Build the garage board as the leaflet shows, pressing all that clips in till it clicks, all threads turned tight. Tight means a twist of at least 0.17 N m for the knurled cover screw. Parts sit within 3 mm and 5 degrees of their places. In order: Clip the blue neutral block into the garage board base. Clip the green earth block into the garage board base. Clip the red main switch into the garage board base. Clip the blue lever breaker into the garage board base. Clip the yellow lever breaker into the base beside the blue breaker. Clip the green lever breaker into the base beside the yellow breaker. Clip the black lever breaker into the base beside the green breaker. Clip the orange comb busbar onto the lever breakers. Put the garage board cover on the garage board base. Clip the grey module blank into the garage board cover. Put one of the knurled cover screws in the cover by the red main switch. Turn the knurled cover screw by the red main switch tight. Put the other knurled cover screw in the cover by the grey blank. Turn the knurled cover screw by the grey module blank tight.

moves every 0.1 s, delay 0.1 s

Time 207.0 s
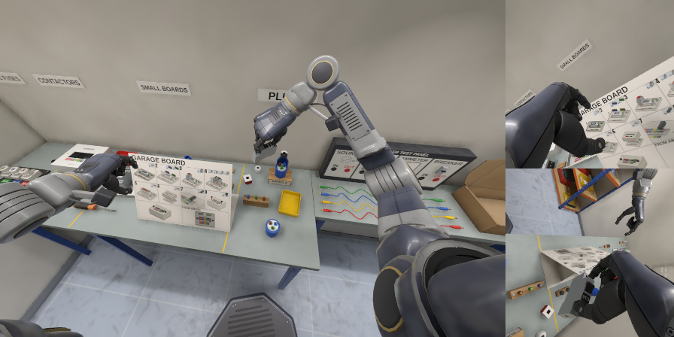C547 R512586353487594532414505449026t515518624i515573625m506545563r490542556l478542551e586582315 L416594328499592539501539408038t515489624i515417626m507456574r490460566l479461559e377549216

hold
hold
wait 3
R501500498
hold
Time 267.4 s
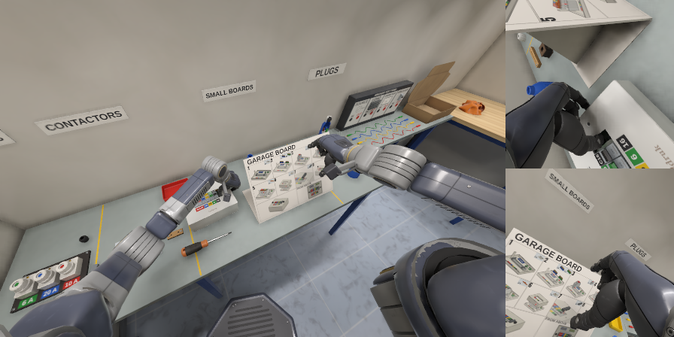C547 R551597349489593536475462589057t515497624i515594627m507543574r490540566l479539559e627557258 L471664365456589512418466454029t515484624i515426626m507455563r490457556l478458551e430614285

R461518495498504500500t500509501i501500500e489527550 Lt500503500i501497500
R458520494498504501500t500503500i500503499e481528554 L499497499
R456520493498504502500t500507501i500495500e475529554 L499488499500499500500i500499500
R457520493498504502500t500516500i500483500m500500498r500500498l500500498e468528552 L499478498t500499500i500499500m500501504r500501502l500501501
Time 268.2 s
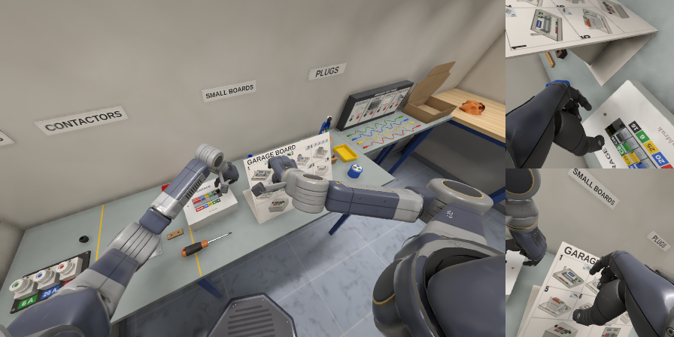C547 R516615344487594532488467594048t515504625i515590625m507543574r490540566l479539560e606581298 L470647364458590513419469451031t515486624i515422626m507457571r490459560l478460555e428611286

R474512495499502502500e473515517 L475466483507490487500l501500504
R482508496499501502500e482510509 L474474483508490487500l500500502
R491504497 L475478483508490487500r500500502
L476479483508489487500m500500501r500499501
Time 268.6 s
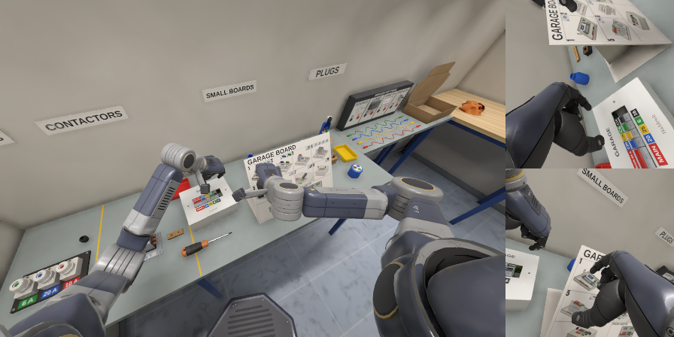C547 R506620343485594530492468594051t515502625i515592625m507543575r490540566l479539560e595588306 L460633358474595519423491437032t515485624i515422626m507456573r490461564l479461559e421617276

L475479482507489487500r500499501
L474479482507488488500r500499501
L473478482507487488500
L472477481507487489500
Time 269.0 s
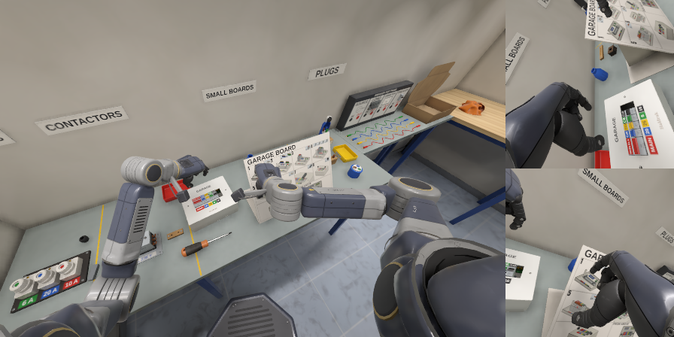C547 R506620343485594530492468594051t515502625i515592625m507543575r490540566l479539560e595589306 L449624351488596527436513424032t515485624i515422626m507456574r490460566l478461559e421624262

L471476480506487489500
L471475479505486490500
L471475479504484491500
L470474479503484491500
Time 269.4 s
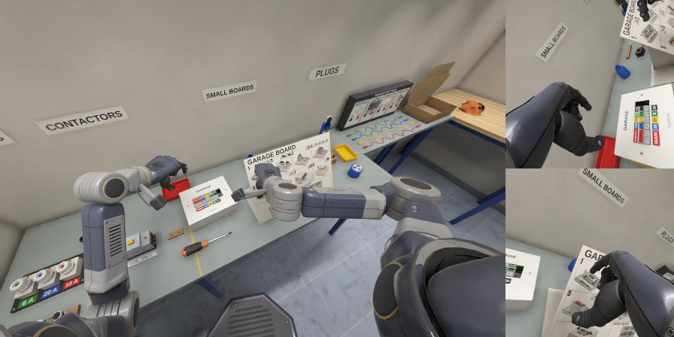C547 R506620343485594530492468594051t515502625i515592625m507543575r490540566l479539560e595589306 L437613342497594534457530415032t515485625i515422626m507456574r490460566l478461559e423629253

L469473479503484492500
L469473479502483493500
R500500499 L471475479501483493500
L474477481501485494500e485494502
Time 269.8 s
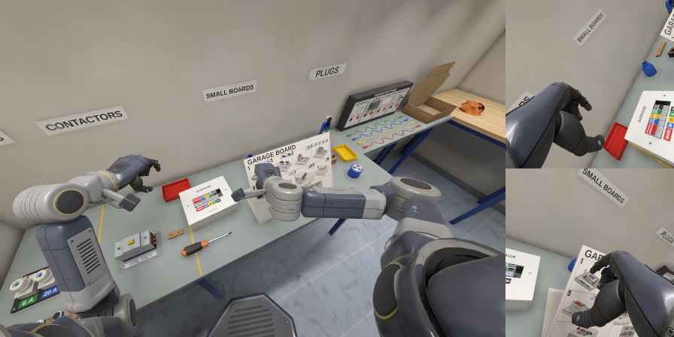C547 R506620343485594530492468594051t515502625i515592625m507543575r490540566l479539560e595589306 L423602334500593538484537409032t515485625i515422626m507456574r490460566l478461559e423629251

L480482486501489496500
L486487490500493497500
L493493494500496498500
hold
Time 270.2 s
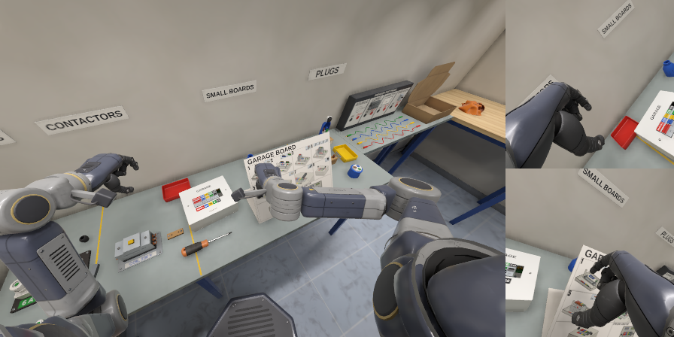C547 R506620343485594530492468594051t515502625i515592625m507543575r490540566l479539560e595589306 L415594328500592539500539408032t515485624i515422626m507456574r490460566l478461559e418627252

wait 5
L501500499
hold
L501499499
hold
hold
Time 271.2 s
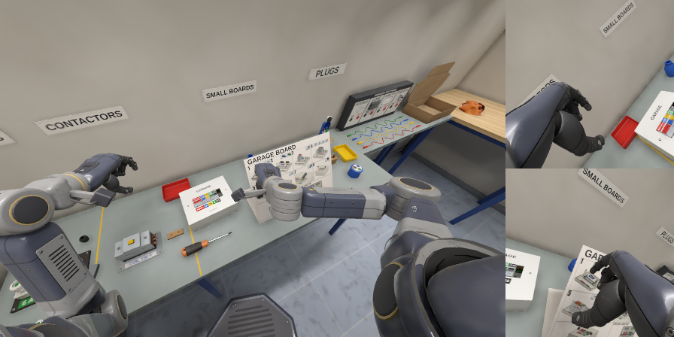C547 R506620343485594530492468594051t515502625i515592625m507543575r490540566l479539560e595589306 L416594328500592539500539408032t515485624i515422626m507456574r490460566l478461559e417626252

B499506503
B498516509
B496527516
B494537521
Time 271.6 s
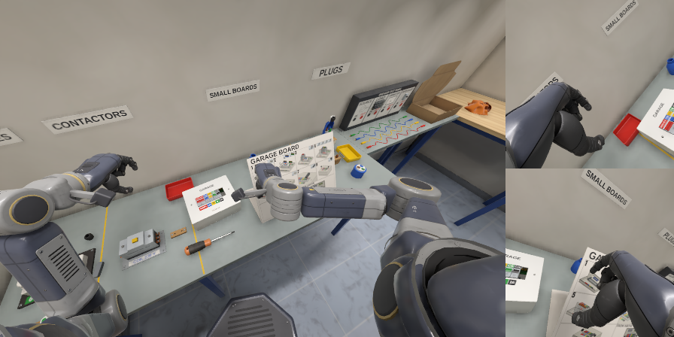C547 R505620343484594530492468594051t515502625i515592625m507543575r490540566l479539560e594589306 L415594328499592538500538408032t515485625i515422626m507456574r490460566l478461559e416626252

B492546526
B490553530
B489558534
B489561535
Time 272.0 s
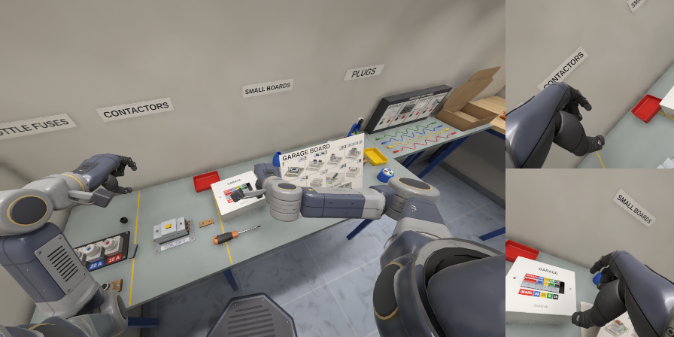C547 R506620343485594530492468594051t515502625i515592625m507543575r490540566l479539560e598589306 L415595328500592538501538408032t515485625i515422626m507456574r490460566l478461559e421626253

B489561536
B489560535
B489558533
B491553530
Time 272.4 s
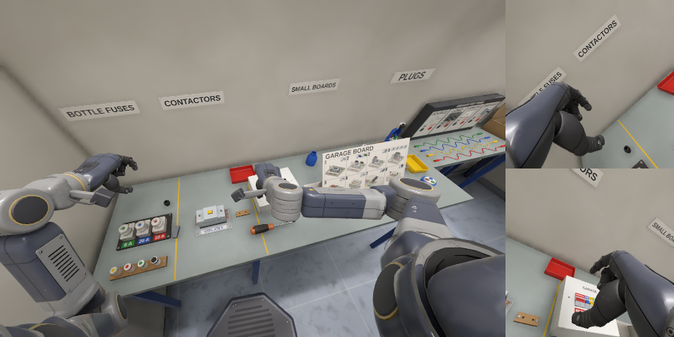C547 R506620343485594530492468594051t515502625i515592625m507543575r490540566l479539560e599589306 L416595328500592539500539408032t515485624i515422626m507456574r490460566l478461559e421626253

L502499499 B492545527
B493537522
B495528516
B498517510
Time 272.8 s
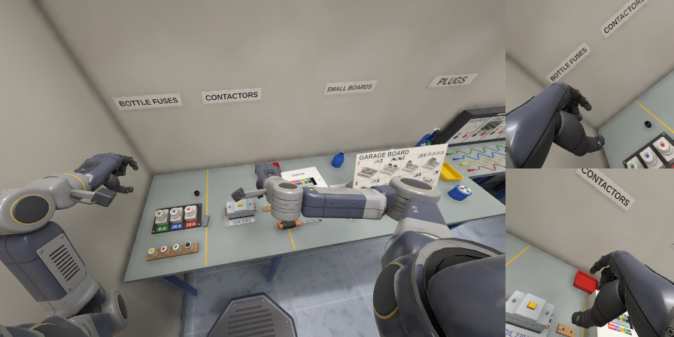C547 R507620343485594531492468594051t515502625i515592625m507543575r490540566l479539560e598589306 L416595328500592539500539408032t515485625i515422626m507456574r490460566l478461559e421626253

hold
hold
hold
hold
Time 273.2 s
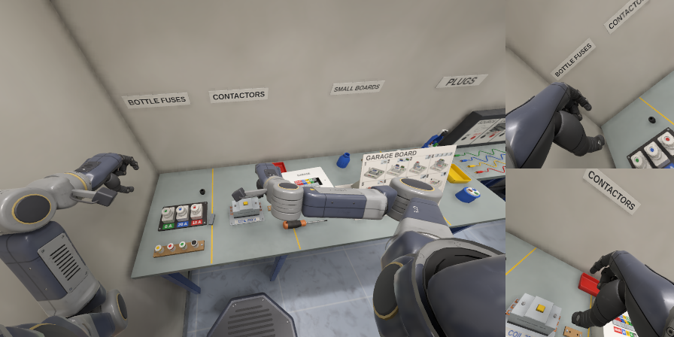C547 R506620343485594530492468594051t515502625i515592625m507543575r490540566l479539560e595588306 L416594328500592538500538408032t515485624i515422626m507456574r490460566l478461559e417626252

hold
hold
hold
hold
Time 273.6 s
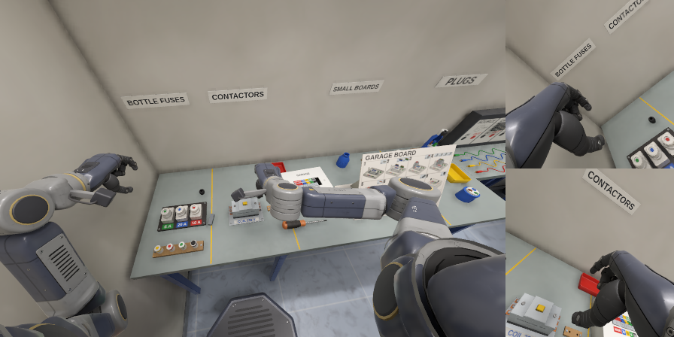C547 R506620343485594530492468594051t515502625i515592625m507543575r490540566l479539560e595589307 L416595328500592539501539408032t515485625i515422626m507456574r490460566l478461559e418626252

hold
R492504498500501501500
R480510496499502502500
R468516494498503503500e467516513
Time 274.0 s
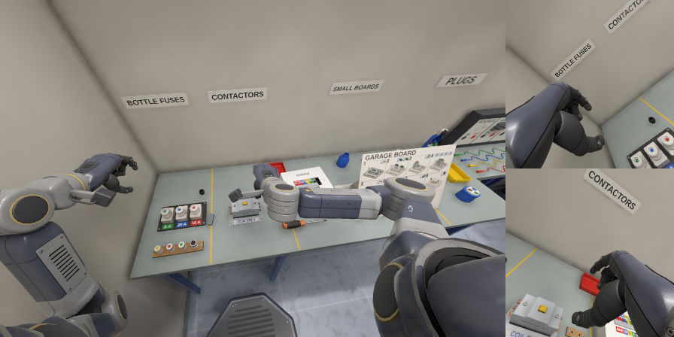C547 R503622343484594530493468595051t515502625i515592625m507543575r490540566l479539560e593590307 L415594328500592539500539408032t515485625i515422626m507456574r490460566l478461559e417626252

R460519493497503504500e458517513
R454522492496504504500e452519511
R452523492494505503500e448517509
R452524492492505501500e446513507
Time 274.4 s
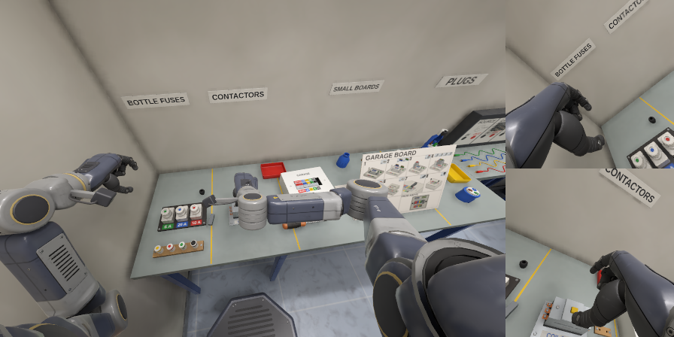C547 R485631340481595526500474596051t515502625i515592625m507543575r490540566l479539560e576597312 L416595328500592539500539408032t515485624i515422626m507456574r490460566l478461559e417626252

R452524493490504500500e446509504
R453525493488504499500e448505501
R456529494488504498500e452503497
R467537495491503498500e464505493
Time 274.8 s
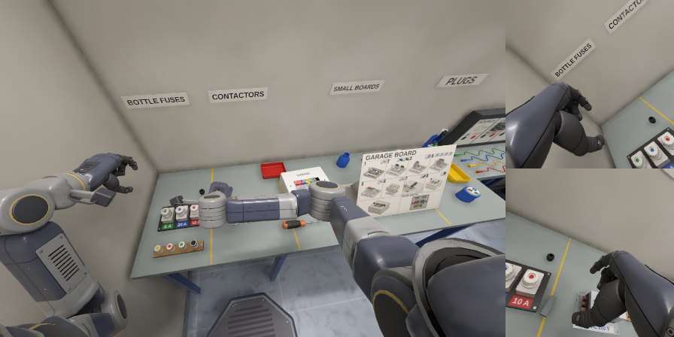C547 R462644336484598509507492599051t515502625i515592625m507543575r490540566l479539560e547602313 L416595328500592539500539408032t515485625i515422626m507456574r490460566l478461559e418626252

R479543496494501499500e477509490
R491544498497500500500e489512490
R499541500e496512490
R502533500e499510492
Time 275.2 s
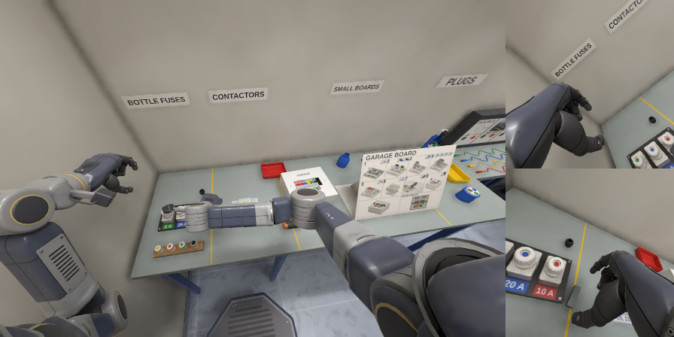C547 R456661335486599503509498600051t515502625i515592625m507543575r490540566l479539560e540605310 L416595328500592539500539408032t515485625i515422626m507456574r490460566l478461559e418626252

R501523499e499507494
R501512499
hold
hold
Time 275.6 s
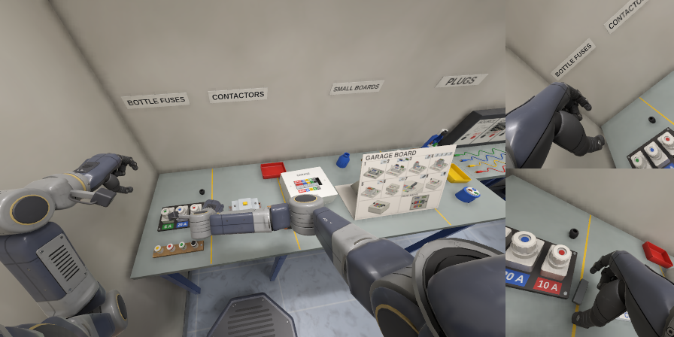C547 R456670336485599503508498600051t515502625i515592625m507543575r490540566l479539560e540608307 L416595328500592539500539408032t515485625i515422626m507456574r490460566l478461559e418626252

R501499499
R501500499t500503500i500495500
R501504502t500504500i500494500
R502508504t500504500i500494500
R502510503t500504500i500494500
R501510501500501501500t500504500i500494500
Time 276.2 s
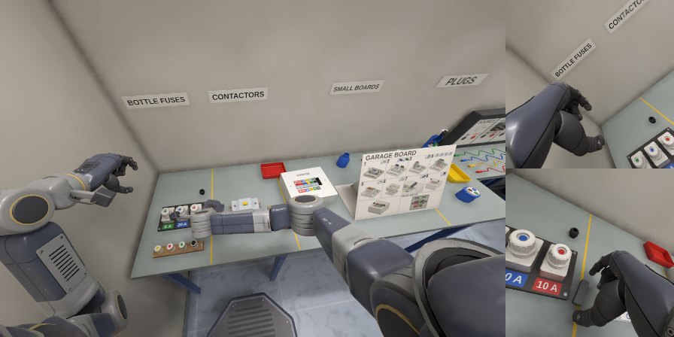C547 R456672337486599503508498600045t515505625i515586625m507543575r490540566l479539560e540609307 L416595328500592539500539408032t515485624i515422626m507456574r490460566l478461559e418626252

R501510500t500504500i500495500
R501508500500500500500t500504500i500495500
R501505499t500503500i500495500
R501501499t500504500i500495500
